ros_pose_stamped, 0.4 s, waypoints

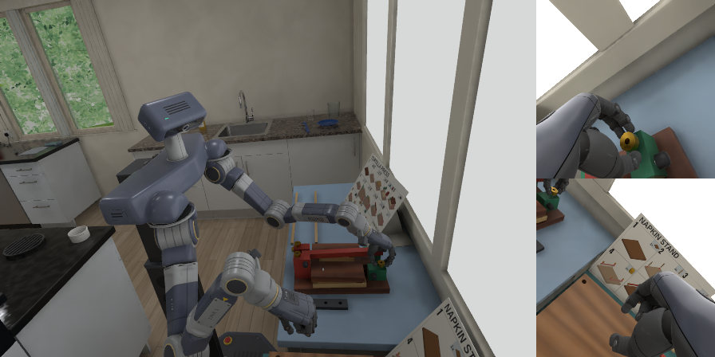R 414 -360 242, 0 0 -100, 99 17 0, 18, tips 15 24 125, 16 69 125, 7 44 74, -10 40 66, -22 39 59. L 675 21 101, -1 -1 -100, -99 -11 1, 24, tips 17 -28 124, 24 -67 126, 6 -67 125, -9 -40 62, -21 -39 56. Base. Camera 487 -846 887, -18 88 -43, 98 13 -13
right_pose: {position: {x: 0.4141, y: -0.3595, z: 0.2419}, orientation: {x: 0.643, y: 0.766, z: -0.001, w: 0.000}}
right_gripper: {position: 0.0178}
right_thumb: {thumb_x: 0.0150, thumb_y: 0.0236, thumb_z: 0.1248}
right_index: {index_x: 0.0156, index_y: 0.0691, index_z: 0.1254}
right_middle: {middle_x: 0.0066, middle_y: 0.0437, middle_z: 0.0738}
right_ring: {ring_x: -0.0099, ring_y: 0.0400, ring_z: 0.0657}
right_little: {little_x: -0.0216, little_y: 0.0391, little_z: 0.0590}
left_pose: {position: {x: 0.6747, y: 0.0209, z: 0.1012}, orientation: {x: 0.746, y: -0.666, z: 0.001, w: 0.005}}
left_gripper: {position: 0.0243}
left_thumb: {thumb_x: 0.0167, thumb_y: -0.0281, thumb_z: 0.1242}
left_index: {index_x: 0.0238, index_y: -0.0675, index_z: 0.1256}
left_middle: {middle_x: 0.0063, middle_y: -0.0674, middle_z: 0.1254}
left_ring: {ring_x: -0.0095, ring_y: -0.0398, ring_z: 0.0621}
left_little: {little_x: -0.0210, little_y: -0.0395, little_z: 0.0558}
base: {forward: 0.0000, left: 0.0000, turn_left: 0.000}

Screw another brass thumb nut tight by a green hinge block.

right_pose: {position: {x: 0.4142, y: -0.3596, z: 0.2418}, orientation: {x: 0.643, y: 0.766, z: -0.001, w: 0.001}}
right_gripper: {position: 0.0177}
right_thumb: {thumb_x: 0.0152, thumb_y: 0.0228, thumb_z: 0.1248}
right_index: {index_x: 0.0155, index_y: 0.0690, index_z: 0.1254}
right_middle: {middle_x: 0.0065, middle_y: 0.0439, middle_z: 0.0739}
right_ring: {ring_x: -0.0099, ring_y: 0.0399, ring_z: 0.0657}
right_little: {little_x: -0.0214, little_y: 0.0391, little_z: 0.0590}
left_pose: {position: {x: 0.6755, y: 0.0201, z: 0.1025}, orientation: {x: 0.889, y: -0.458, z: 0.003, w: 0.001}}
left_gripper: {position: 0.0191}
left_thumb: {thumb_x: 0.0154, thumb_y: -0.0329, thumb_z: 0.1239}
left_index: {index_x: 0.0234, index_y: -0.0645, index_z: 0.1251}
left_middle: {middle_x: 0.0063, middle_y: -0.0650, middle_z: 0.1248}
left_ring: {ring_x: -0.0104, ring_y: -0.0398, ring_z: 0.0660}
left_little: {little_x: -0.0210, little_y: -0.0395, little_z: 0.0597}
base: {forward: 0.0001, left: 0.0001, turn_left: 0.000}
